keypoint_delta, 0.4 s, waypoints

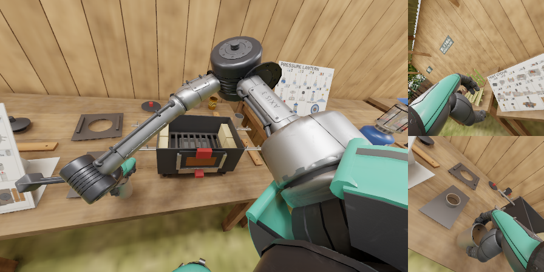R -184 441 233, 1 100 1, -21 0 98, 47, tips 15 16 125, 24 77 125, 6 79 125, -10 42 56, -22 42 51. L -574 107 -106, -31 88 36, 59 47 -65, 47, tips 15 -16 124, 24 -77 125, 6 -77 126, -10 -40 66, -22 -39 59. Base. Head -43 32. Camera 532, 12 66 74, 98 -17 0

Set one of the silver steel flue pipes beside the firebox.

R499507501498501514505501485t504540487i498479495m500479493r500500501l500500500 L500500500503502497498497503t500500500i500499500m500499500r500500500l500500500
